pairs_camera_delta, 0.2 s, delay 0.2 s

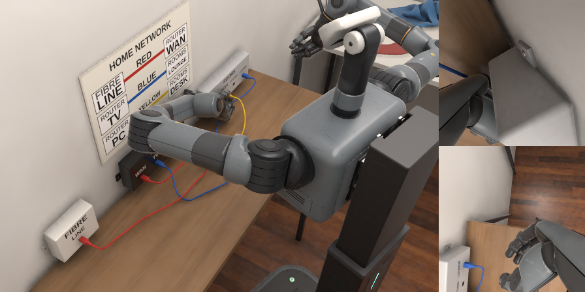R 264 -338 1614, -84 53 11, 35 38 86, 25, tips 17 26 123, 25 68 125, 6 67 124, -13 40 67. L 26 -172 1605, 38 -63 68, -2 -74 -67, 4, tips 15 -38 123, 25 -59 126, 6 -58 125, -14 -43 56. Base. Camera 1077, 0 -71 -71

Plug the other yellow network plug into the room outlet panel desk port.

R: position x=-4 y=+0 z=+2 rotation rx=-0.1 ry=+0.2 rz=-0.2 grip=+1 thumb thumb_x=+0 thumb_y=+0 thumb_z=+0 index index_x=+0 index_y=+0 index_z=+0 middle middle_x=+0 middle_y=+0 middle_z=+0 ring ring_x=+0 ring_y=+0 ring_z=-1 | L: position x=-11 y=-6 z=+3 rotation rx=-3.1 ry=+2.1 rz=-1.7 grip=-4 thumb thumb_x=+6 thumb_y=-33 thumb_z=-17 index index_x=-2 index_y=+23 index_z=-10 middle middle_x=+0 middle_y=+17 middle_z=-9 ring ring_x=+0 ring_y=+0 ring_z=+0 | base forward=+0 left=+0 turn_left=+0.1
